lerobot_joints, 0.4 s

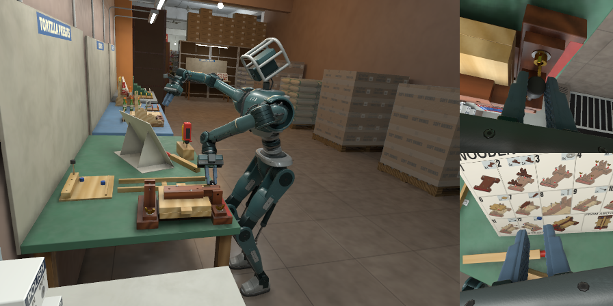R joints 121 52 -107 97 -78 62 12, 559 -212 1138, 48 30 -82, 53 -85 0, 18. L joints 102 55 -129 111 -117 95 -32, 413 409 895, 3 65 -76, -100 4 0, 20. Torso joints 395. Base. Camera 719 1556 1387, -30 -91 -29, -95 29 8
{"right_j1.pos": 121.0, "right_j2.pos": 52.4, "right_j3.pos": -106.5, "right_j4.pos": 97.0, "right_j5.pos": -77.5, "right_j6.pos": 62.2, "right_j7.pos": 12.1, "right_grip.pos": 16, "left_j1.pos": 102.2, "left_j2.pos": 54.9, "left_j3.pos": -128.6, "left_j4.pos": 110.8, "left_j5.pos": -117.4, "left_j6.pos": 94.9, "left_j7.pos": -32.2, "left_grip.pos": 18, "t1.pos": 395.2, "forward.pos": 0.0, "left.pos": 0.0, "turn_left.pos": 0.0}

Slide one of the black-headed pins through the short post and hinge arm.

{"right_j1.pos": 121.0, "right_j2.pos": 52.4, "right_j3.pos": -106.5, "right_j4.pos": 97.0, "right_j5.pos": -77.5, "right_j6.pos": 62.2, "right_j7.pos": 12.1, "right_grip.pos": 16, "left_j1.pos": 102.7, "left_j2.pos": 56.8, "left_j3.pos": -129.1, "left_j4.pos": 110.0, "left_j5.pos": -118.3, "left_j6.pos": 94.1, "left_j7.pos": -34.2, "left_grip.pos": 10, "t1.pos": 395.2, "forward.pos": 0.0, "left.pos": 0.0, "turn_left.pos": 0.0}
